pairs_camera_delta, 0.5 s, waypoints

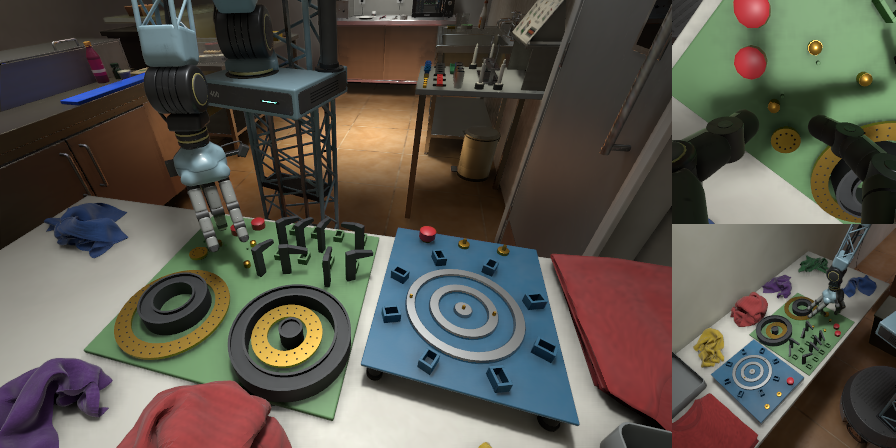R -273 -21 757, 4 80 61, 46 52 -72, 42, tips 0 -34 176, 30 122 159, 0 32 178, -30 122 159. Camera 533, -3 -80 -60

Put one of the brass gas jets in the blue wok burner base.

position x=-19 y=+37 z=+30 rotation rx=-0.1 ry=-0.2 rz=+0.2 grip=-1 thumb thumb_x=+0 thumb_y=+2 thumb_z=+0 index index_x=+0 index_y=+3 index_z=-3 middle middle_x=+0 middle_y=-1 middle_z=+0 ring ring_x=+0 ring_y=+3 ring_z=-3
